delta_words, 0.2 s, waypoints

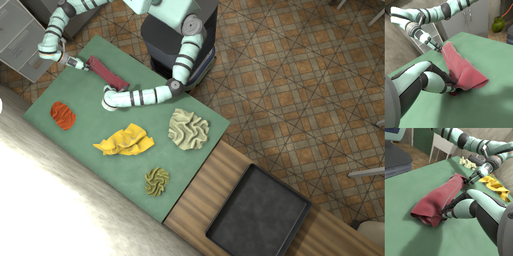R -571 1219 649, 20 94 28, 82 0 -57, 0, tips 12 37 105, 19 43 106, 4 43 106. L -408 1219 508, 19 94 28, 82 0 -57, 0, tips 10 -34 105, 18 -40 105, 3 -41 107. Base. Camera 1245, -1 97 25, 100 1 0

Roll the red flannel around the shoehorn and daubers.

R left 1 down 6 near 2 tipaway 1 tipright 1t507538478i496476487m500487492 L left 1 down 6 near 2 tipaway 1 tipright 1t507462479i496524486m502515491
